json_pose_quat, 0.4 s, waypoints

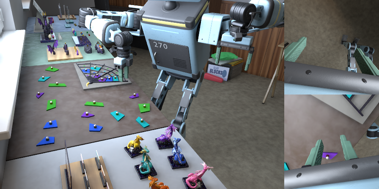R 438 -84 876, -1 0 -100, -100 -8 1, 40. L 368 429 1049, 0 0 -100, 0 -100 0, 110. Base. Camera 1369 626 1388, -75 -48 -46, -55 84 3
{"right": {"position": [0.438, -0.084, 0.876], "rotation": [0.003, 0.737, -0.676, -0.004], "gripper": 0.040}, "left": {"position": [0.368, 0.429, 1.049], "rotation": [0.000, -1.000, 0.000, 0.001], "gripper": 0.110}, "base": [0.000, 0.000, 0.000]}

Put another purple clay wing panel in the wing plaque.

{"right": {"position": [0.465, 0.008, 0.862], "rotation": [0.000, 0.660, -0.752, -0.002]}, "left": {"position": [0.368, 0.429, 1.050], "rotation": [0.000, -1.000, 0.000, 0.000]}}
